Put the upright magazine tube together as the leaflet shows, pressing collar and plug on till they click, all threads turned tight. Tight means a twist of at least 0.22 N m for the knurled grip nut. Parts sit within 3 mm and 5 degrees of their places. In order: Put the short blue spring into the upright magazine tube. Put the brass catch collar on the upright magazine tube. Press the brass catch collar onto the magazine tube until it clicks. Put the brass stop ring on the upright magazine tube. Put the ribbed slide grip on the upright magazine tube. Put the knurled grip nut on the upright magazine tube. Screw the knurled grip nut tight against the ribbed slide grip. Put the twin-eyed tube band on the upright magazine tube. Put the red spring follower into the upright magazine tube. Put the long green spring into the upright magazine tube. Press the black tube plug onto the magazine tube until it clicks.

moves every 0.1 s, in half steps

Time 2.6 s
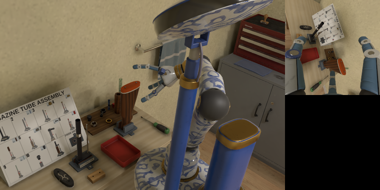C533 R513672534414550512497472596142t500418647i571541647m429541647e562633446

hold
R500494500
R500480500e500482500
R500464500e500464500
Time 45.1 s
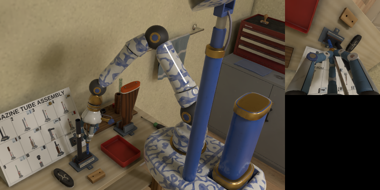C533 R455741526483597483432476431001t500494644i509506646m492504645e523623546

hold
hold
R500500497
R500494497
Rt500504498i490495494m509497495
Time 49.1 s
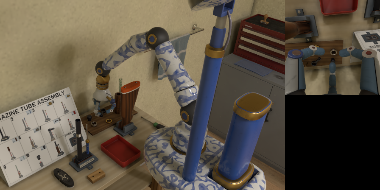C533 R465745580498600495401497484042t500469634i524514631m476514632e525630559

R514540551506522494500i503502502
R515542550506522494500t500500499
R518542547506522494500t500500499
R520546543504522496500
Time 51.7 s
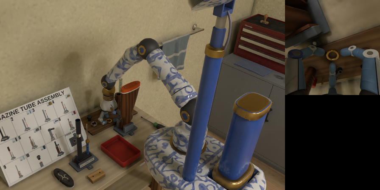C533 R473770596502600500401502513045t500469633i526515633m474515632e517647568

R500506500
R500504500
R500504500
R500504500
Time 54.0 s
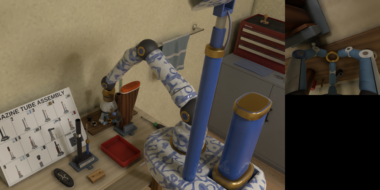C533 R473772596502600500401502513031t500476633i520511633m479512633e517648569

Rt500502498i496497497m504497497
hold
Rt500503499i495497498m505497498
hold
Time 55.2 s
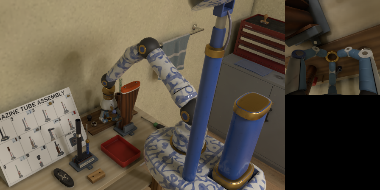C533 R473768596502600500401502513029t500476632i519510632m481511632e518645568

R492462486500496500500
R485444470500494500500
R476428459500492500500
R471418448500492500500
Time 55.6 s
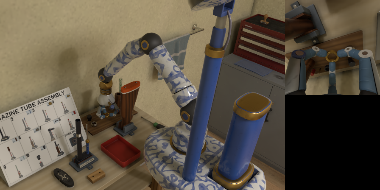C533 R470757591502600500400502509029t500476632i519510632m481511632e519638562

R468412442499492499500
R468412436499490499500
R466414435499490499500
R468416433500490500500
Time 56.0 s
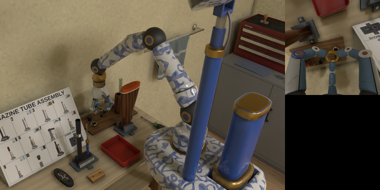C533 R462737576502600501400502501029t500476632i519510632m481511632e521628552

R466416432499490501500
R468418431497490500500
R466420426499490499500
R466424423500490500500
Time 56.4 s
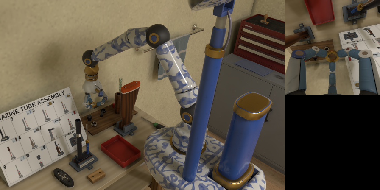C533 R455720561502600501400502494029t500476632i519510632m481511632e524621543

R467426421500490500500
R469430418499492499500
R471436414499492499500
R474442408500490500500
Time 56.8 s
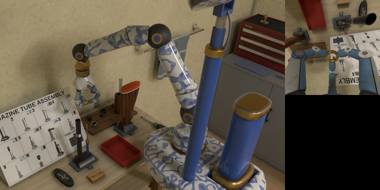C533 R449705543502600501401502487029t500476632i519510632m481511632e524617535

R475452404499490501500
R479470402499492501500
R484490407499494499500
R491510428
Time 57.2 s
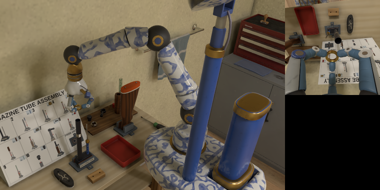C533 R445700523502600501402502482029t500476632i519510632m481511632e522617528

R497522455
R503518480
hold
hold
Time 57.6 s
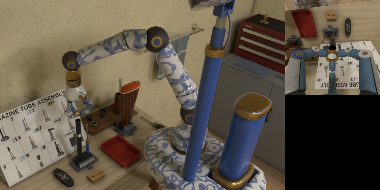C533 R445703519502600501402502482029t500476632i519510632m481511632e521617526

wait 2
R500500500
R501504499
R503506494
R504508493
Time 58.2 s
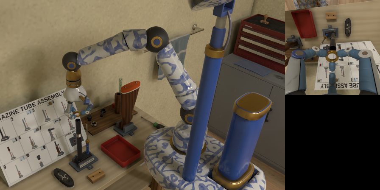C533 R445704519502600500402502482029t500476632i519510632m481511632e521617526

R504506493
R506506494
R506508494
R504510496
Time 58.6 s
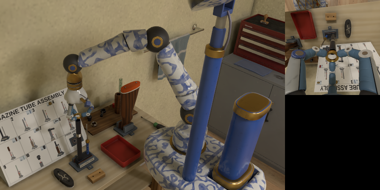C533 R446706517502600500402502482029t500476632i519510632m481511632e521617526

R501510496
R501510496
R501508499
R500508500i495498497m504499498
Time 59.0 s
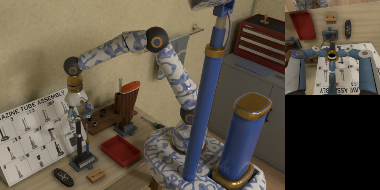C533 R447708517502600500402502482029t500476632i519510632m481511632e521617526

R500506503
R500506503
R500506503
R499506501
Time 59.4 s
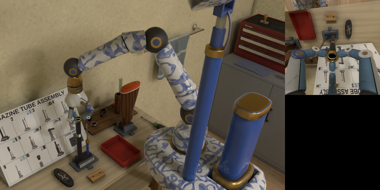C533 R447709517502600500402502482029t500476632i519511632m481511632e520618526

R500506500
R501506499
R501506499
hold
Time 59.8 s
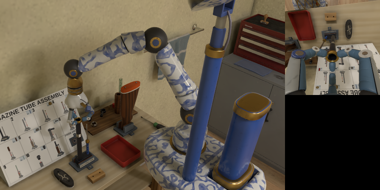C533 R447711517502600500402502482029t500476632i519511632m481511632e520618526

hold
hold
R500512500506498500500t500504498m505498498
R500524500511498497500i495497498
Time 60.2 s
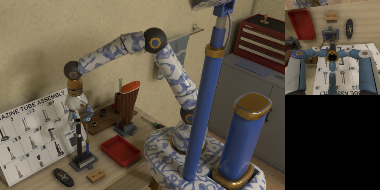C533 R446712517502600502402503482029t500477632i519511632m481511632e519618526

R500532497520500494500
R500534497527500490500
R500534497534500489500
R499536496535500490500
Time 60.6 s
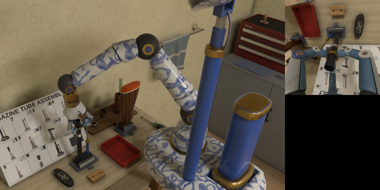C533 R446720517509597523402513483028t500477632i519510632m480511632e513622520

R499538496535500490500
R499538496535500487500
R499538496535500487500
R500538497534500492500i497498499m506497496
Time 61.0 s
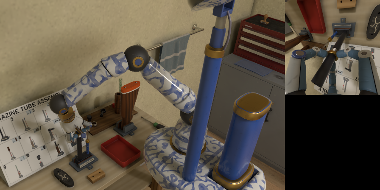C533 R446727517517587546404525488027t500477632i517510631m481511633e504630511

R501536499527498493500
R501536499517498494500
R501544499509500497500
R503550500
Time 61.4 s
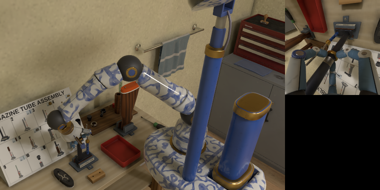C533 R446735517519581556405529490027t500477632i517509630m481511632e498638505

R501554501i499499501
R501554501
R501554501e480530503
R501554501e480532503
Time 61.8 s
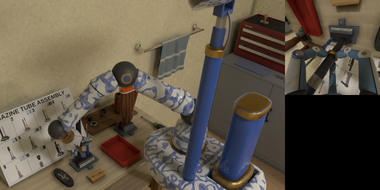C533 R446745517519581556405529490027t500477632i517510631m481511632e494644504

R501556501e482532501
R501552501
R501544501
R501534501
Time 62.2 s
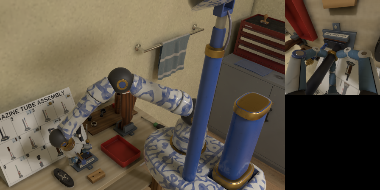C533 R446756517519581556405529491027t500477632i517510631m481511632e490650504

R501526501
R501520501t500503498i499500501m504497498
R501512501t500501499m501499499
Rt500499500i501500500m499500500
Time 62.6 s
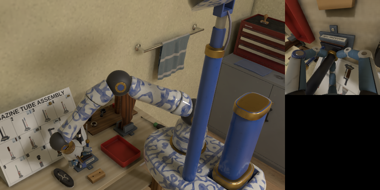C533 R446760517519581555405529490027t500477632i517510631m481511632e489653503

Rt500498500i501500500m499501500
Rt500497500i502501500m498501500
Rt500497500i502501500m497502500
Rt500495500i506504500m495503500
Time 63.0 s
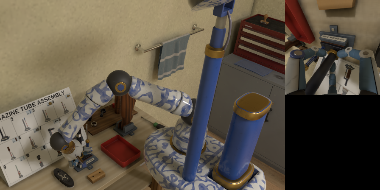C533 R446760517519581555405529490033t500474632i520511631m478512632e489653503

Ri508505501
Ri507504501m497502500
Ri503502501m498501500
hold
hold
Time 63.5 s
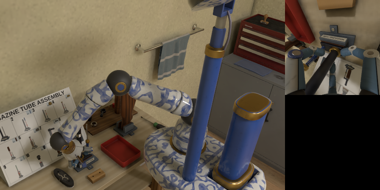C533 R446760517519581555405529490044t500470632i527515632m474515632e489653504

R496480487
R492462474
R490454467
R492462472
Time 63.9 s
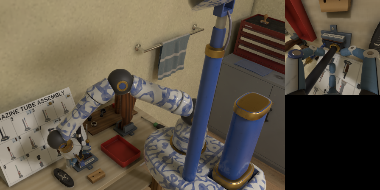C533 R445754513519581555405529490044t500470632i526515632m474515632e490650502

R493476484
hold
hold
hold
Rt500498502i501501502m498501502
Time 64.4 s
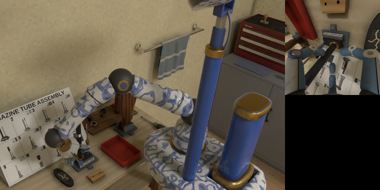C533 R444751511519581555405529490044t500470632i526515632m474515632e491649501

Rt500487510i511506510m489507510
Rt500473515i527516516m472516516
Rt500456512i536521512m463521512
Rt500463505i532518504m467519504
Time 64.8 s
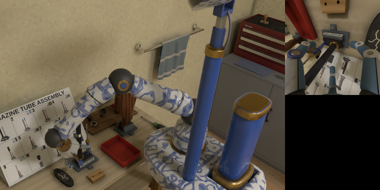C533 R444751511519581555405529490115t500434649i557533649m443533649e491649501

Rt500476499i520511498
Rt500490498m491505498
Ri504502499
hold
hold
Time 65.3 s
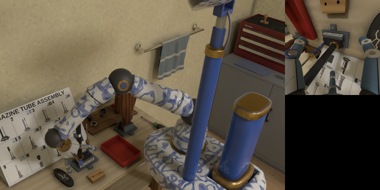C533 R444751511519581555405529490142t500418647i571541646m429541647e491649501

R496478487t500509500i494497500m505497500
R490456479501502501500t500513500i489494500m510495500
R487428482500504503500t500512500i489494500m510494500
R486410497499506504500t500508500i490494500m509495500
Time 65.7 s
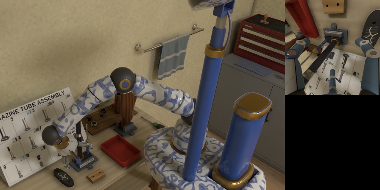C533 R443742508519581555404528492125t500430647i561535647m438536647e493646500

R489400525494508506500t500506500i490494500m509494500
R495404552490508507500i490494500m510494500
R507418575486508508500t500505500i490494500m509495500
R515432589486510508500t500506500i490494500m510495500
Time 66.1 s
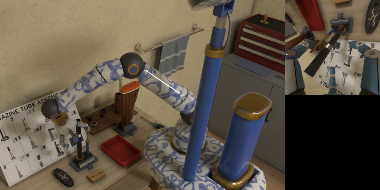C533 R442723517517586548403522495103t500437647i550529647m449529647e501634508

R521446598486510508500t500508500i489494500m510495500
R526456603484510507500t500508500i490494500m510494500
R532468606484508507500t500508500i490494500m510494500
R533476608484508507500t500508500i490494500m510494500
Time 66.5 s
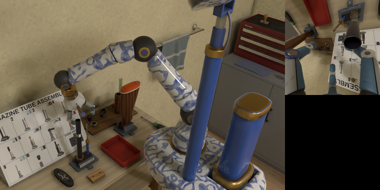C533 R447714538515592537401516500079t500446647i538522647m461523647e511623520

R536484608484510507500t500508500i496498500m510494500
R538492609484510507500t500510500i496498500m505497500
R540498609484510507500t500512500i497498500m504498500
R542502608484510507500t500505500i499499500
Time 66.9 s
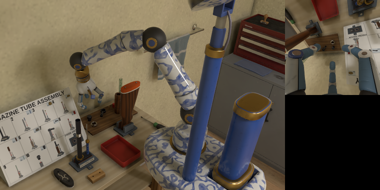C533 R455712561512596525401511505060t500458647i532518647m469518647e520619531

R545508605486510506500t500509498i486492496m514492496
R545514605486510506500t500503500i499499500m501500500
R546520604484510507500t500506499i494497499m505497498
R547522602483508506500t500501500i505503501m494503501
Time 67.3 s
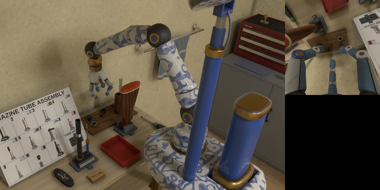C533 R464715582509599513401508511047t500465646i526515646m475515646e525620542

R549526601484508504500t500501500i504502501
R548532599484510504500
R548538596484510504500
R548544594486510506500e518544575
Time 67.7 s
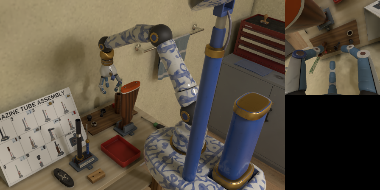C533 R474721603507600500402506517052t500466646i530517647m471517646e528626556

R545548585490508504500
R539552574496506501500
R528548551
R518542530
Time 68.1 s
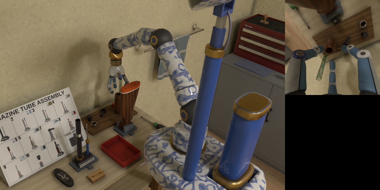C533 R482732618505600495402506521052t500466646i530517647m471517646e530635568

R507524513
R501508504
hold
hold
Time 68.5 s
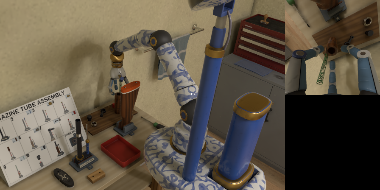C533 R483735620505600495402506521052t500466646i530517647m471517646e530637570

R506518497
R509536497
R507540499
R504536499
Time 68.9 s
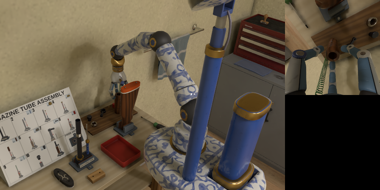C533 R484742619505600495402506521052t500466646i530517647m471517646e530639571

R500526500
R500518500
R500508500
hold
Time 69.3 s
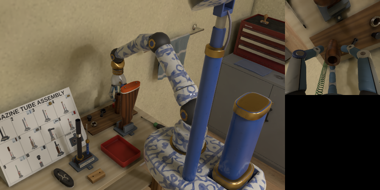C533 R484745619505600496402506521052t500466646i530517647m471517646e529641572

hold
Rt500502500i497499500m502499500
Rt500508500i492496500m507496500
R500500500t500503500i498499500m502499500
Rt500504499i494497498m505497499
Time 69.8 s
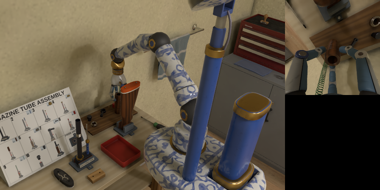C533 R484745619505600496402506521043t500471646i525515647m474515646e529640572

Rt500508498i489494496m510494497
Rt500511496i486492494m514492494
Rm513493495
hold
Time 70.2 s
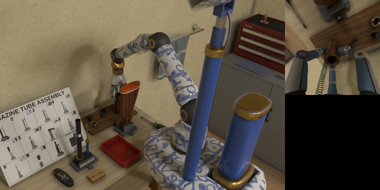C533 R484745619505600496402506521036t500474645i522513645m477513645e529640572

Ri489493496
hold
hold
R497476500
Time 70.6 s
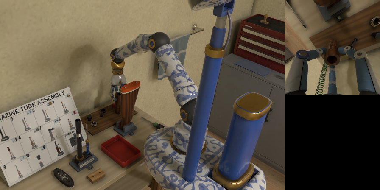C533 R484745619505600495402506521036t500474645i522513646m477513645e529641572

R490454499
R476434487
R462426473499498501500
R455422454499494501500
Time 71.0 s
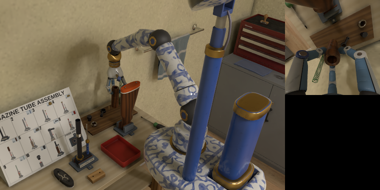C533 R478731616504600495402505520036t500474645i522513646m477513645e529636568

R455424443500490500500
R457428430500488500500
R459434425500488500500
R461438421499490499500
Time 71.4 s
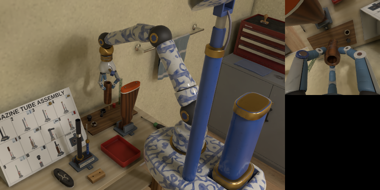C533 R470718603504600496401505513036t500474645i522513646m477513645e528628559

R462440419499490499500
R464442418500488500500
R467444415500488500500
R467446412499488499500
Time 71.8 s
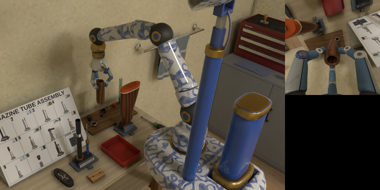C533 R463706585505600497400505504036t500474645i522513646m477513645e528622549

R467448412497490500500
R468450411499490501500
R469452409500488500500
R471452408499488499500
